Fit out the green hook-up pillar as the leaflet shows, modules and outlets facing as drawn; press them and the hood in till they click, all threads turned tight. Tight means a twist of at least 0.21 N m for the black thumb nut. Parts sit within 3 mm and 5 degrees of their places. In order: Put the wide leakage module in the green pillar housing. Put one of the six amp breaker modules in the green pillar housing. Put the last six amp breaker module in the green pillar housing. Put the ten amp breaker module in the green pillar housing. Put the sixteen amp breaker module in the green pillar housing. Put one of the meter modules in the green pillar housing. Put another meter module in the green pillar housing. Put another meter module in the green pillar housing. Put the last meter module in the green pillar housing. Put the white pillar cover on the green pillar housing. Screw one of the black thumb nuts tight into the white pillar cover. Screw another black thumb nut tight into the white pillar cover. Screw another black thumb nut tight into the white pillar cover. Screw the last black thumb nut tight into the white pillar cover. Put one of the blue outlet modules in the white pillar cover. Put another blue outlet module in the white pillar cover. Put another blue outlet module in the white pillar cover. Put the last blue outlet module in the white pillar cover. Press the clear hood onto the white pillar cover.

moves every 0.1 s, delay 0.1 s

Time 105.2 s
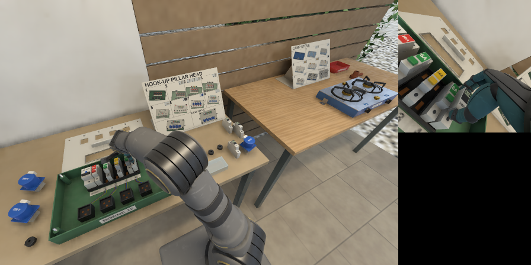C545 R427647364502600501455500589039t512509604i517561605m503561606e492562296

R501507501t503524496m500490496
R501507501
R501508501
R501509501
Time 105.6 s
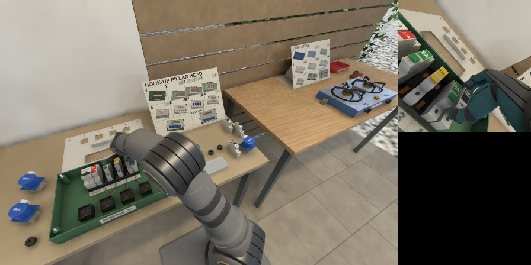C545 R427649364502600501455500589039t513509604i517561605m503561605e491563296

R501510501
R501512501
R501513501
R501513501m501492498
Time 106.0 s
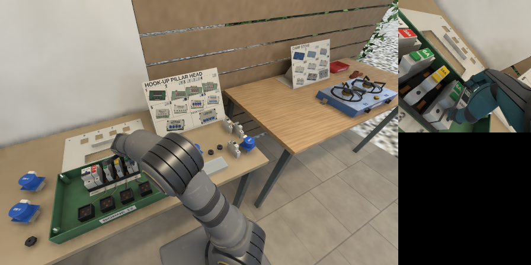C545 R427650364502600501455499589039t513508604i517560605m503560604e490564296

hold
hold
hold
R501505500
R501502500
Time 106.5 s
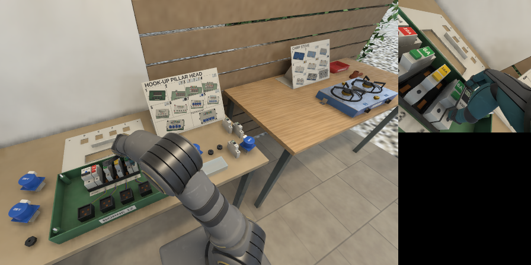C545 R427651365502600501455500589039t513508604i517560605m504560605e489564297

R501499500
R501496500
hold
hold
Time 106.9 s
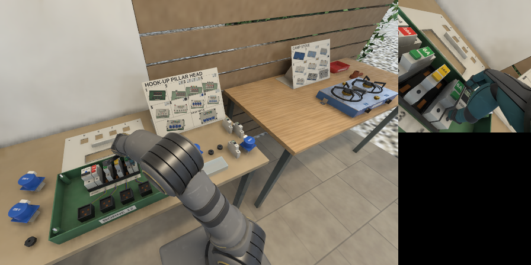C545 R427651364502600501455500590039t513509604i517560605m504561605e490564296

hold
R500499500t501518498i500489498m500493499
Rt500506500i500496500m500498500
Rt500499500i500501500m500501500
Rt500499500i500501500
R501496500t500499500i500502500m500502500
R501491500t500498500i500502500m500502500
R501481501t500495500i500507500m500507500
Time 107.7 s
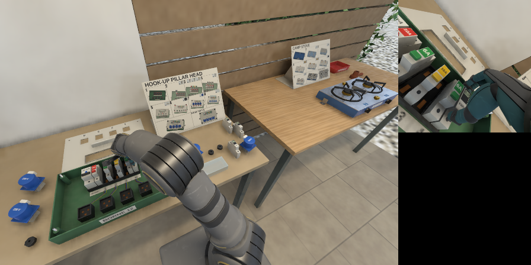C545 R427651364502600501455500589044t513506605i517563605m504563606e490563296

R501474501t500493500i500511500m500511500
R501477501t500497500
Rt500501500
Rm500503500
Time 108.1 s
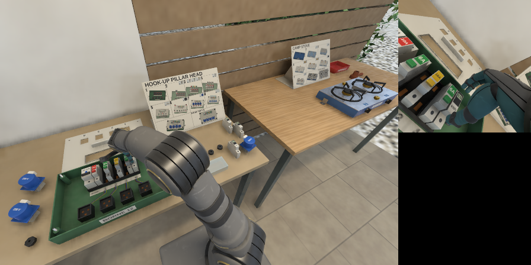C545 R427644364502600501455500589059t513501605i517572606m504572606e493561295

Ri500501500
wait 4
R501500501
hold
hold
R505491503t500497500i500503500m500503500
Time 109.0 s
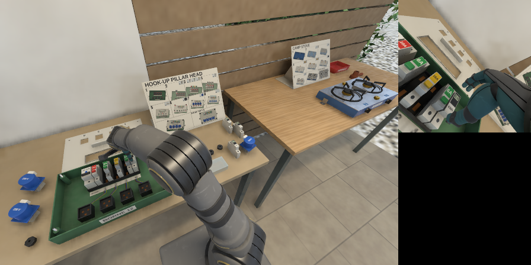C545 R427643364502600501455500589059t513503605i517574606m504575606e494561295

R513483506
R531483514t500498500
R549489521
R562495527
